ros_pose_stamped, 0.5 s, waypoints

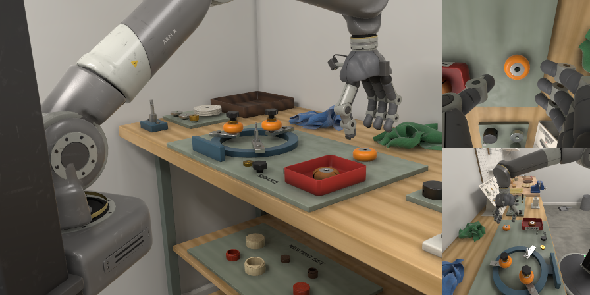R 681 -341 98, 4 -3 -100, 85 -53 5, 68, tips 0 -47 176, 30 45 178, 0 45 178, -30 45 178. Base. Camera -459 -531 390, 86 43 -28, 43 -90 -6
pose: {position: {x: 0.6814, y: -0.3407, z: 0.0982}, orientation: {x: 0.874, y: 0.485, z: 0.010, w: 0.020}}
gripper: {position: 0.0677}
thumb: {thumb_x: 0.0000, thumb_y: -0.0465, thumb_z: 0.1759}
index: {index_x: 0.0303, index_y: 0.0446, index_z: 0.1779}
middle: {middle_x: 0.0000, middle_y: 0.0445, middle_z: 0.1780}
ring: {ring_x: -0.0303, ring_y: 0.0447, ring_z: 0.1783}
base: {forward: 0.0000, left: 0.0000, turn_left: 0.000}

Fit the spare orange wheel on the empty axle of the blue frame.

pose: {position: {x: 0.6839, y: -0.3408, z: 0.0636}, orientation: {x: 0.874, y: 0.485, z: 0.010, w: 0.016}}
gripper: {position: 0.0682}
thumb: {thumb_x: 0.0000, thumb_y: -0.0465, thumb_z: 0.1754}
index: {index_x: 0.0303, index_y: 0.0444, index_z: 0.1786}
middle: {middle_x: 0.0000, middle_y: 0.0453, middle_z: 0.1782}
ring: {ring_x: -0.0303, ring_y: 0.0439, ring_z: 0.1785}
